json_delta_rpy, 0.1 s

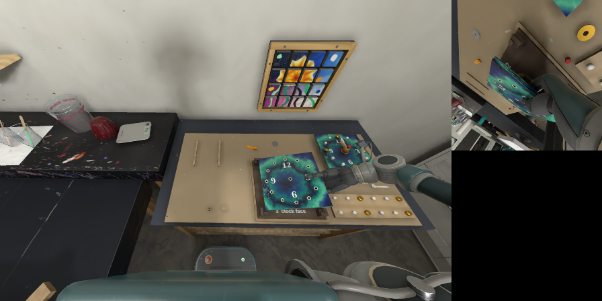R 378 -316 922, -1 100 -3, 12 -3 -99, 5, tips 16 51 121, 20 72 125, 4 71 124, -13 69 121, -27 69 109. Base. Head 0 54. Camera 125 -6 1441, 59 0 -81, 0 -100 0

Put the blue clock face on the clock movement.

{"arm": {"position": {"x": -0.2, "y": -0.2, "z": -2.9}, "grip": 0.00}}
